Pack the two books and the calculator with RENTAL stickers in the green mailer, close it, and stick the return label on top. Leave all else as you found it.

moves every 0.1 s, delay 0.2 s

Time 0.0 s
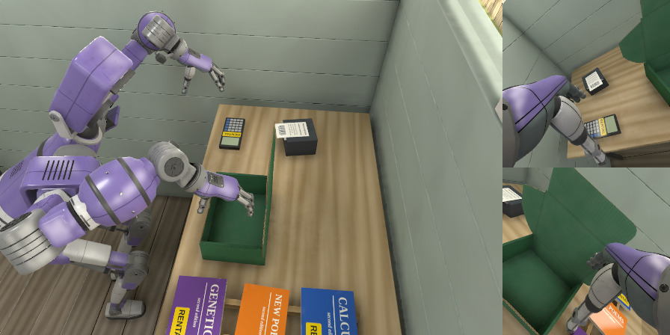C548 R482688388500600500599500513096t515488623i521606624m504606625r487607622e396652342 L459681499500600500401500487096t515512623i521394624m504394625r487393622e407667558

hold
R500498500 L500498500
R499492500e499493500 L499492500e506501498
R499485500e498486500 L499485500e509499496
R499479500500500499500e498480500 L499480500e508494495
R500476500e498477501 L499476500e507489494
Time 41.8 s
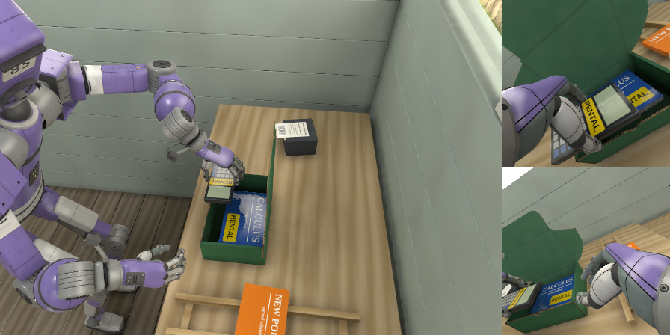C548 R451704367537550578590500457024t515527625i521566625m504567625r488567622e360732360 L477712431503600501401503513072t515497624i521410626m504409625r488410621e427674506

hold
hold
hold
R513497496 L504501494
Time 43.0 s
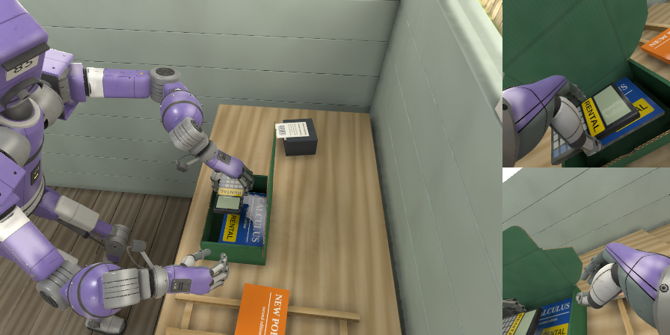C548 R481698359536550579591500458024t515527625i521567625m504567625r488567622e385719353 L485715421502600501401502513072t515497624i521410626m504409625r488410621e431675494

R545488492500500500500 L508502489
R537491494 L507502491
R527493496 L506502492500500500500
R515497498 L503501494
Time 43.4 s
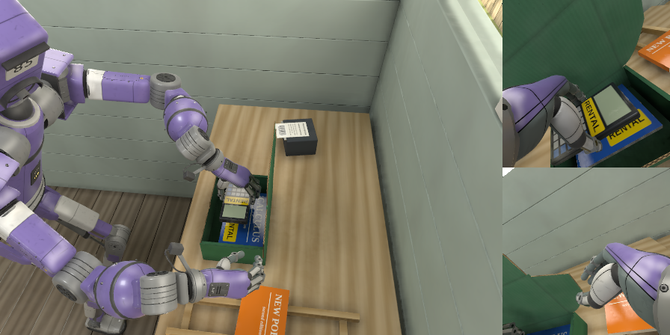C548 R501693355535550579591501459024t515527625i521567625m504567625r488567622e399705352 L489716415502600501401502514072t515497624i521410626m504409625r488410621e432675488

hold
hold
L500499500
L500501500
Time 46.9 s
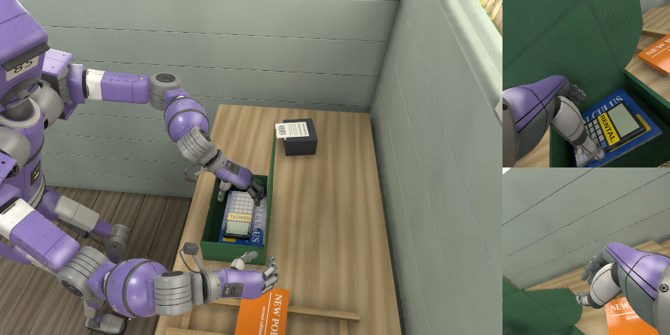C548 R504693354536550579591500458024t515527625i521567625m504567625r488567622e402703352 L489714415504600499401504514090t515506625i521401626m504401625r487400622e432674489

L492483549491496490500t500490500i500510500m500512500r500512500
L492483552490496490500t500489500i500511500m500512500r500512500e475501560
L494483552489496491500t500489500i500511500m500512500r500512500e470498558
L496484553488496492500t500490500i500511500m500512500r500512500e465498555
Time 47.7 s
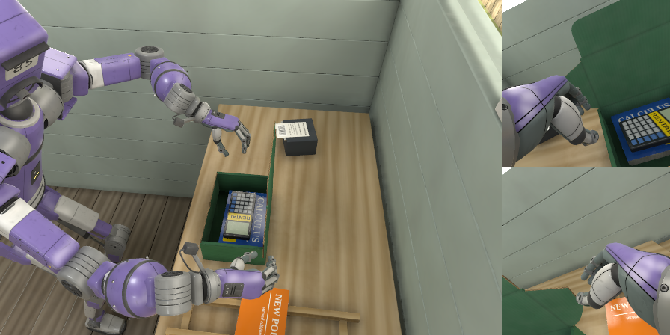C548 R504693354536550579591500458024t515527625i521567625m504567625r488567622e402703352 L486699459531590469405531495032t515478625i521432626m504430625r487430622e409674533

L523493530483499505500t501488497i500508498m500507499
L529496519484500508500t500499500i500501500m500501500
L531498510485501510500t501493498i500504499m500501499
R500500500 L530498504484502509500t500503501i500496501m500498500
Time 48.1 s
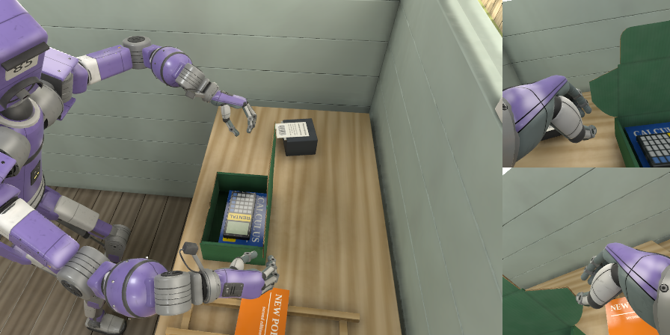C548 R504692355536550579591500458024t515527625i521567625m504567625r488567622e402703352 L494696469526583451403523488019t515470623i521437625m504435625r487433622e402671540

L530498503483501508500
L528498502483499506500i500497501
L527497502482498505500
L524498501483498503500
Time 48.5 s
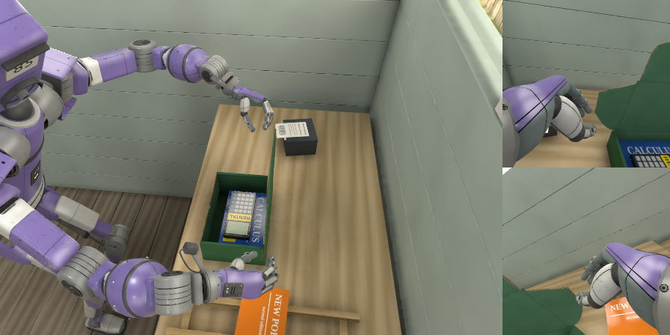C548 R504693355536550579591500458024t515527625i521567625m504567625r488567622e402703352 L508695470515569429401507486024t515472624i521434626m504434625r487433622e409673534

L521497501483497502500
L516498501486497501500e508507490
L512498501490497500500e505503494
L506499500495498500500e502502497
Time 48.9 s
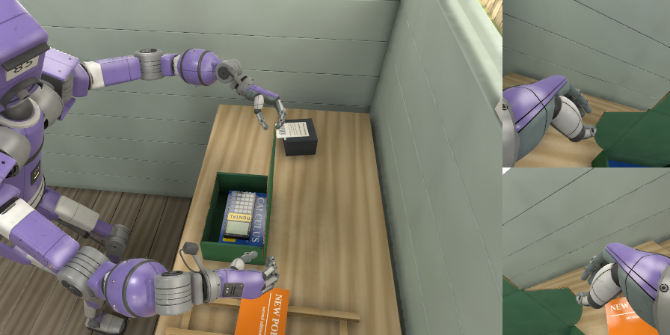C548 R504693355536550579591500458024t515527625i521567625m504567625r488567622e402703352 L515693470516554417402501482024t515472624i521434626m504434625r487433622e413677528

hold
hold
hold
R500500507t500503500i500497500m500497500r500497500 L500500493t500498501i500503500m500502501r500503500
R500500514t500506500i500495500m500495500r500495500 L500499485500501500500t500496501i500506500m500504501r500505500
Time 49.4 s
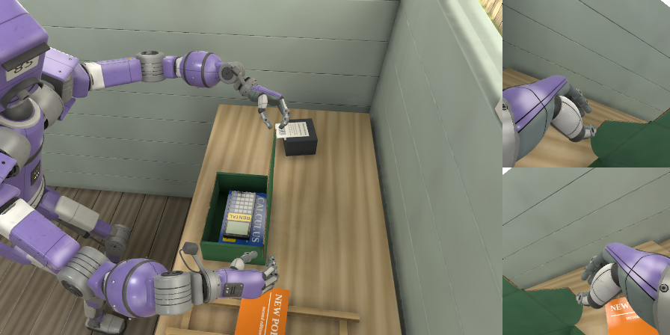C548 R504692355536550579591500458024t515527625i521567625m504567625r488567622e402703352 L517693470517550415402500480024t515472624i521434626m504434625r487433622e413678528

R501500519i500495500m500495500r500495500 L499499479t500495500m500505500r500505500
R502499520t500505500i500495500m500495500r500495500 L498499479t500494500i500506500m500506500r500505500
R502500519t500505500i500495500m500495500r500495500 L497500482t500494500i500506500m500506500r500505500
R501500516500501500500t500505500i500494500m500495500r500495500 L497500485t500495500i500506500m500505500r500505500
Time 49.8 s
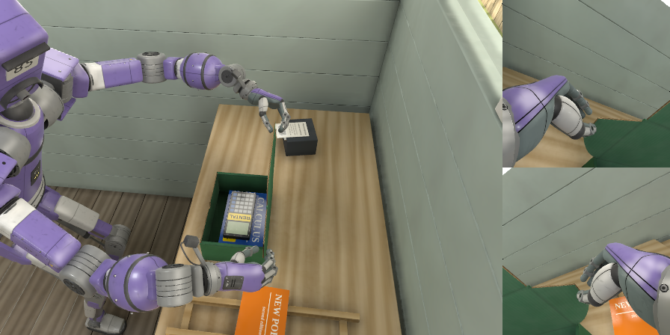C548 R504692361536550579591500458013t515533625i521561626m504561625r488561622e402705355 L517692463516550415402500481013t515468625i521440626m504439626r487438622e415678526

R501500510t500505500i500494500m500494500r500495500 L498500489500499500500t500494500i500506500m500506500r500505500
R501500507500502500500t500505500i500494500m500494500r500497500e497503500 L499500493500498500500t500494500i500506500m500506500r500505500
R500500505500503500500t500501500i500494500m500494500r500500499e495504497 L499500496500497500500t500499499m500506499r500501499
R499500503500504500500t501509497i499495498m500498498r500497499e494505497 L499500497500496500500t501490496i500506497m500502498r500503499
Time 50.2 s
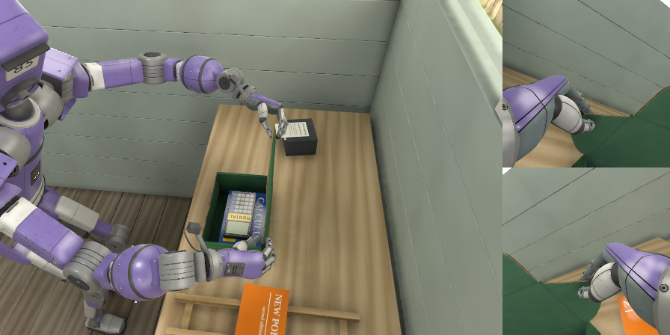C548 R505692366537550578590500457002t515538625i521555626m504556626r487557622e402706357 L516692458517550415402500480003t515463625i521446626m504445626r487442622e416677525

R499500502501505500500t503519492i499491495m501496496r501496498e495506501 L499501497500494500500t502480492i499510495m501504497r501504498
R499500502501507500500t504527487i499488493m501494495 L498501498500493500500t504473488i499513493m501506496e498496504
R496500502500510500500t504524489m501493496r501495498 L495501499500491501500r501505498
R493500502500512500500i498487494m500491496e489513502 L492501499500488501500
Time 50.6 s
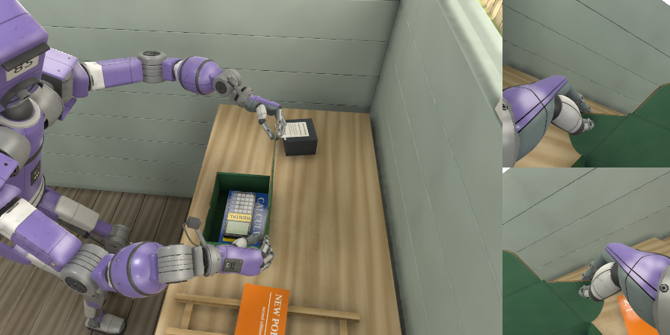C548 R504692367543550575586500450000t514541624i521553625m504555625r488557622e400709357 L516692457524550417404500472000t515460624i521448625m504446625r487443622e415676527

R490500503500515500500e486514501 L489500498500484500500t503476490
R488500504500518500500e486514502 L488500497500482500500m500507496
R486501506500520500500e487514506 L486500496499480500500
R485501508501520500500e489512507 L484501495499480500500
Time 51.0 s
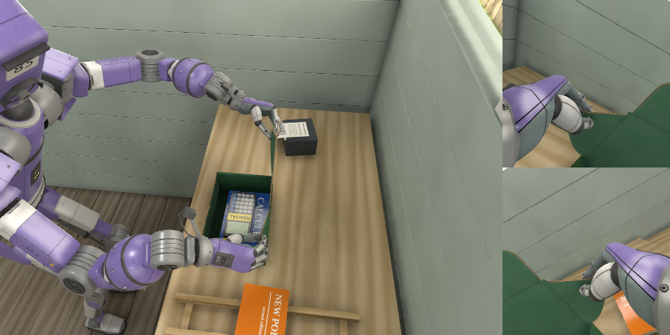C548 R502692368556550566576500435000t514541624i519553625m503555625r488558622e394714359 L513693457538551423410500456000t515460624i523449625m504446625r488443622e412679528

R486501511501519501500e493509509 L483500492500481500500
R486500513501518501500e496507510 L483500490500481500500
R487500516501515500500e498504508 L484500487499484500500
R489500518500512500500e500502505 L485499485499487500500t504477490i496514494
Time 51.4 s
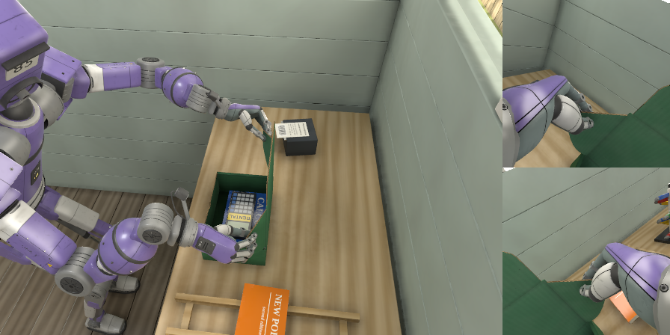C548 R496692372574550545552500415000t514541624i519553625m503555625r488557622e391719362 L506693455561550438428501430000t515460624i523449625m504445625r488443622e413685524

R491500520500510500500e503499504 L485499482500489500500
R493500520501508500500e506497504 L488499480500491500500
R496499521501506500500i501485494m501493497r500499500e508494502 L491500479500494501500
R499499521500504501500e510492501 L494501480500496501500t506477490i503517493r500501500
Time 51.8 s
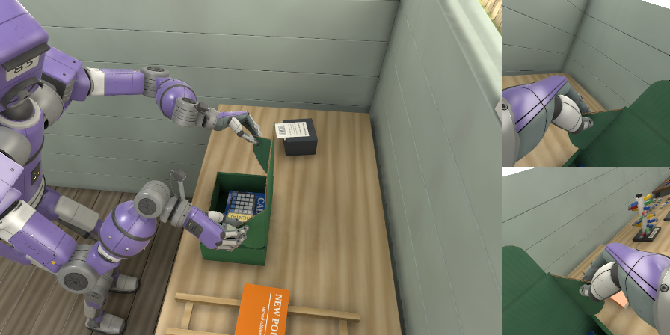C548 R492693378580550533539500408000t514541624i519553625m503553625r488553620e391719364 L501692450570549448440500420000t513459624i517447625m504446624r488446621e417689516

R501499519500502501500e510492501 L496501482500497501500
R502499516500501500500i499485494m501495498r500499500e508494502 L498501485i503516493m501504498
R502499513e505496502 L498501488500500501500
Rt499522490m501493496 L499502492
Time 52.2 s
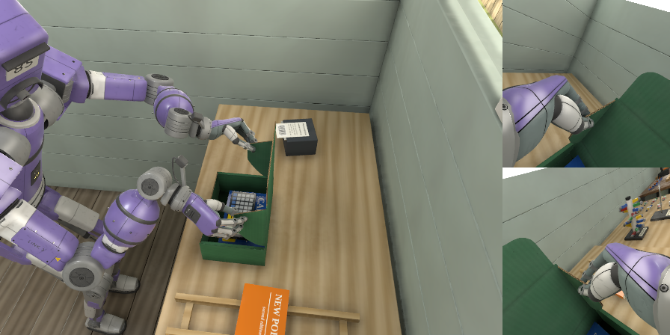C548 R491692384582550527531500405000t517541624i521556626m503553625r488553621e394716364 L499692444573549453446500416000t516460624i517445626m504447624r488448621e421690509

Lt501479490i502519492m500507497r500501500
hold
R501501505t498521491i500481492r500499500 L499502496
R497503505501496499500 L495504496499503500500t499479491r500501500
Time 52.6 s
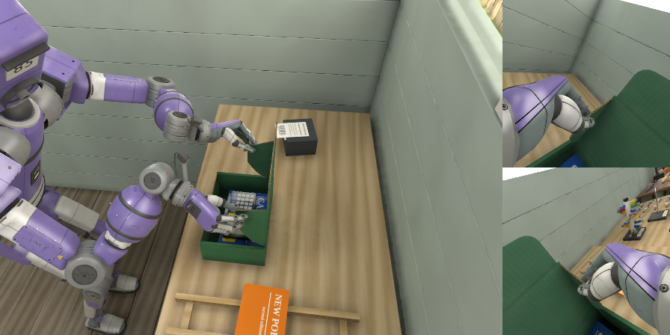C548 R492692385583550525530499404000t518541624i520558627m503555625r488552621e395716364 L499692442574550455448501415000t517459624i519444626m504446625r488448621e421690508

R491506506502496497500 L490507497498503498500
R487508507502496496500 L485511498497504497500
R485511508502496495500t496521491i496482493r500499500 L482513498496504496500
R483514508502496494500 L481516498496504496500
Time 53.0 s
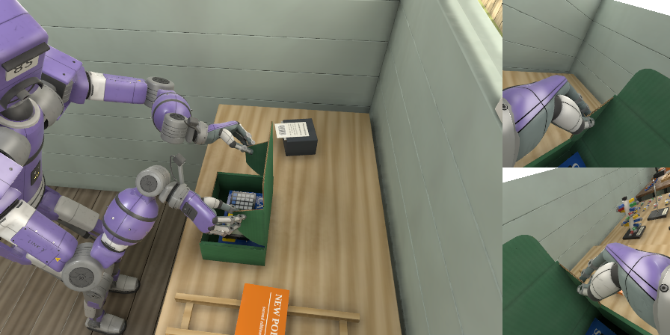C548 R488694385585546526530500405000t518541624i524558627m503554625r488551621e391719364 L496694443576546453447501415000t517459624i519443626m504445625r488449621e419693510

R482517507503495494500 L480519499496504496500
R483519506503495494500e471514490 L481521500496503496500
R485521505503496495500i499480492m502490495r500499500e472512490 L483522499496503496500
R486522505503496495500e472510492 L485524499496504496500e479520508
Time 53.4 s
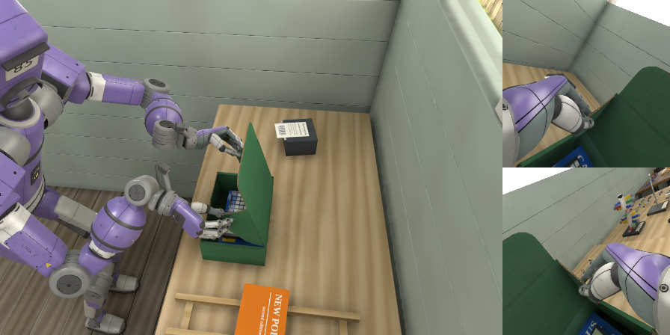C548 R481699386588537529532499405001t514541624i521558627m503556626r488550621e380726361 L488699444578537450446501416000t515459624i519444626m504445625r488449621e412698515

R488523504503496496500 L487524500496504496500e475524506
R490522504502496496500 L489524501497503497500e475523504
R492521503502496497500 L491523501497503498500e477520502
R495518502502496498500t503522491r500498499 L493520500498503499500e481516502
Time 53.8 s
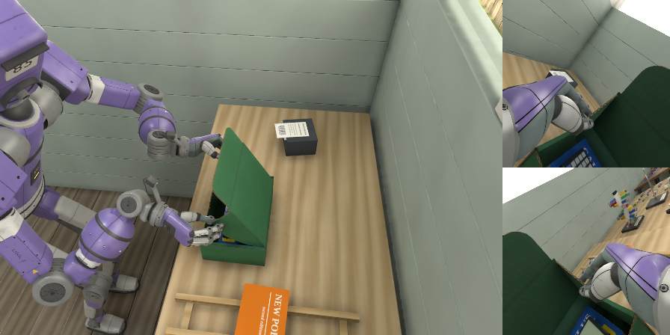C548 R475707386591528531533499405001t513540624i523557626m505556626r488550621e368730359 L483707445580527447444501417001t514460624i520444626m504445625r488449621e403707517

R497515502501496499500 L496516500499502499500e486511501
L498511499e492506501
R501505503t505523490 L500507498500502502500
hold
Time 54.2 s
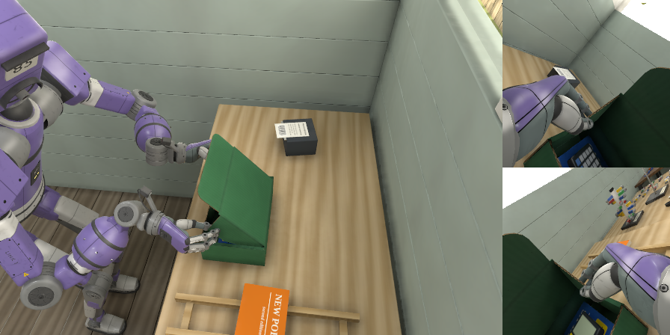C548 R473711386592523533534499406001t512540624i523556626m505556626r488550621e362731358 L480711446581522446444501417000t513460624i520445626m504445625r488449621e397712517

hold
Rt505518494i497486495m500492497
R501502502501498502500t501506498i499495498m500497499r500499500
R499502502t500499500i500501500m500501500r500501500
R497501500t500499500i501501500m500501500r500503500
R489498497t500498500i500501500m500502500r500504500
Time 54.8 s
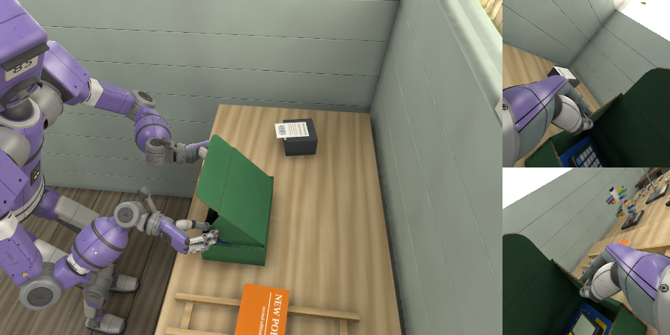C548 R472712386591523533534500406003t512539624i522557626m505557626r488549620e362731358 L480711446581523445444501417000t513460624i520445626m504445625r488449621e397712518

R481494492499499501500i500501499m500502499r500503500
R479489487497498502500t500494500i500504499m500505499r500508501
R483487483495496503500t501489500i499509499m500510499r500511500 Lt504478491i500519492r500501500
R490484477492493505500t502485500i499513500m499513500r500515501e497481460
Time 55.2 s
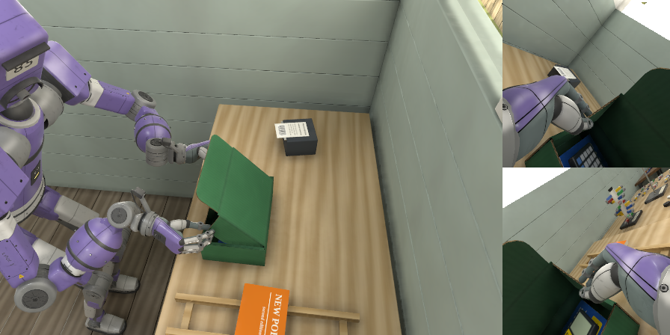C548 R466710384591525534536500407007t512537624i523560626m505559626r488553621e357731353 L480711446581523445444500417000t513460624i520445626m504445625r488449621e397712518

R496481473490491506500t502483500i499515500m499516500r500516501e503471451
R499478471488490507500t502484500i499515500m499515500r500518501 Li501520491r500502499
R501477474487489508500r500514500
R503474483487489508500 L500504498
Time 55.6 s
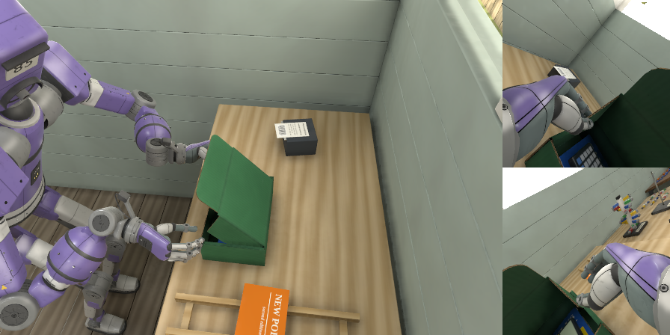C548 R462703375584536540546491411040t514520625i522575626m504575625r488571622e357720335 L480711446580523445444501417000t513460624i518445626m504445625r488450621e397712518

R505470491487489508500m500501500
R508468501487489508500e528465479
R511466508487489508500e536467488
R513463512487489508500e541469496
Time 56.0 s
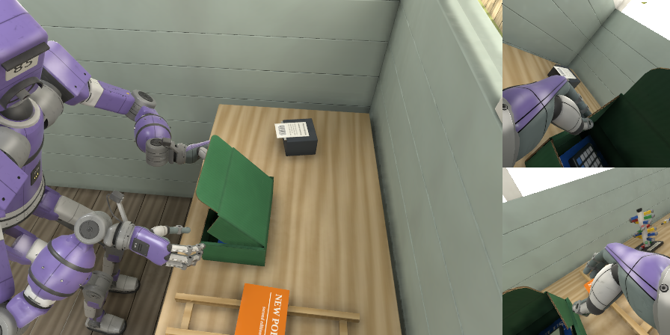C548 R463692369573553544560482422056t515512624i521582625m504582625r488582622e365705322 L480711446581523445444501417000t513460624i518445626m504445625r488450621e397712517

R513465515488489508500e542472502
R513468520488489508500
R515472527487489508500
R517480537488489507500
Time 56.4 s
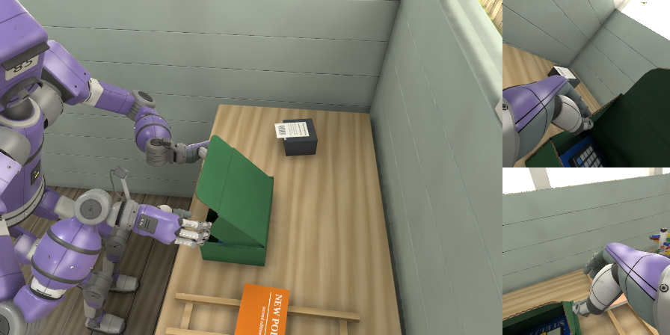C548 R468678374559569543574476437056t515511624i521583625m504582625r488582622e382693322 L480712446581523445444501417000t513460624i518445626m504445625r488450621e397712517

R517489545489490506500
R517496548490491506500
R516499547491492505500e534484533
R514500539493493504500
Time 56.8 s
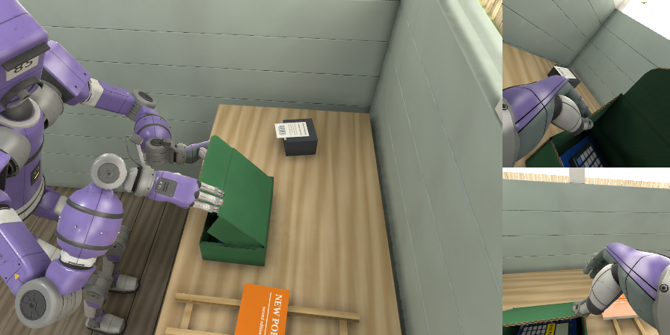C548 R474671391544581538585475454056t515511624i521583625m504582625r488582622e402685335 L480712446581523445444501417000t513460624i518445626m504445625r488450621e397712517

R510502527494495503500 Lt505478490i501521491m500506497
R505511514
R501519505 Li500519492
R496519501498499501500 Li498517493m501505499
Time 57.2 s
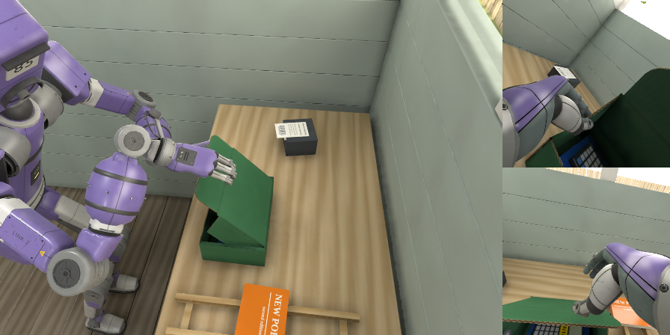C548 R479672406536587532590476464056t515511624i521583625m504582625r488582622e409681344 L480712446580523445444501417000t515461624i520445626m504446625r488450620e397712517

R492514501495497502500 Lt501477491i496515494m501504499
R490514504494496502500
R491517504494495502500 Li499519492
R494520504493495502500t498496500
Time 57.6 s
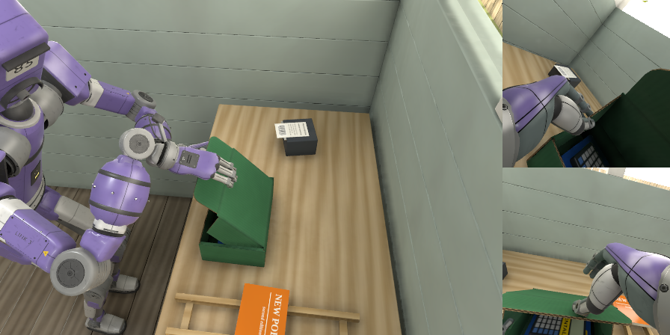C548 R477679406534589529592476468054t517514624i521583625m504582625r488582622e408684344 L480712446580524445444500417000t515461624i520445626m504446625r488451620e397712517

R497523503493495502500t497494500 Lt503477490i497517492m500505497
R500523503493495502500t497492500 Lt500475489i493513494m500503498
R502524502493496502500t496492500e498503499
R505521501493497502500 Lt502477490i497517492
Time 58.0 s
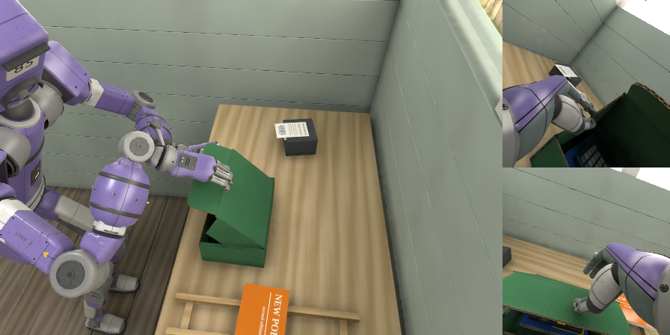C548 R475686408530593523594476477052t517515624i521583625m504582625r488582622e407686343 L481713446580525445444500417000t516461625i524446626m504447625r488451620e397712517

R506518501493497501500t495493500
R506514501493498499500
R505511501494498498500 Lt500476490i492514495m500502500
R504508501496498497500
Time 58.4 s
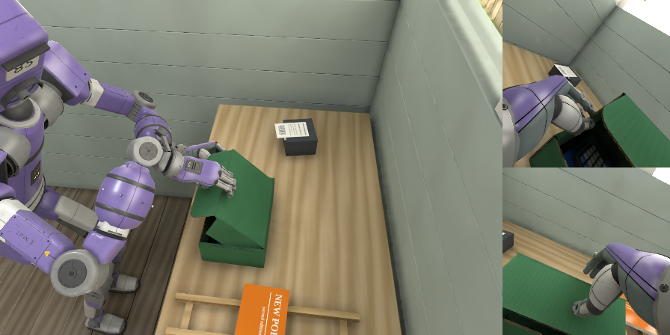C548 R477693408526595515596476484058t515509624i521583625m504582625r488582622e408686344 L481713446580525445443500418000t518462625i528447625m504448624r488451620e397712517

R503506500497498497500t498500500 Li493516493
Rt498502500 Lt504477490i498519491m500504498
R501503499t498503500 Li499520490
Rt499504500
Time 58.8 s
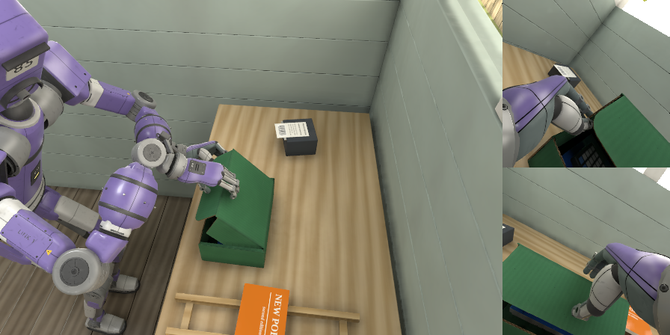C548 R478696409529595510595472488061t514506624i521583625m504582625r488582622e407686345 L481712446580524445443500418000t514461624i519446626m504446625r488451620e397712517

Rt499505500
Rt499505500 Li496517492m501503499
Lt501476490i495516493m501502499
Rt499505501
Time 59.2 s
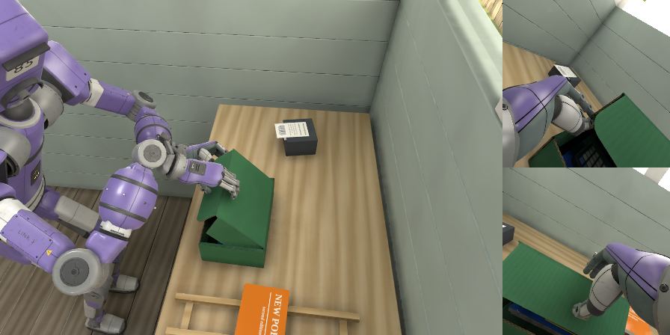C548 R478696409529595510595472488059t514508624i521583625m504582625r488582622e407686344 L481713446580524445443500418000t517462624i525447626m503447625r488452620e397712517

Rt500505501 Lt499480492i495513494
R500503498499501498500 L499501501t502493498i503506498m500502499
R500505496498502497500t500505500 L498501502t504501501i506501500m500501500e494503501
R501505496 L497500502t503502500i504500500m500500499r500498500e491506501
